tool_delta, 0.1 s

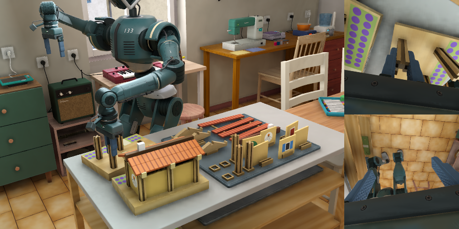R -580 362 1727, 0 100 0, -76 0 65, 110. L -244 616 1170, 0 100 0, -68 0 73, 19. Base. Camera 718, -1 38 93, 100 4 0

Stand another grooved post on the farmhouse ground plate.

R501499500500500500500 L500500501500500500512 B500500500
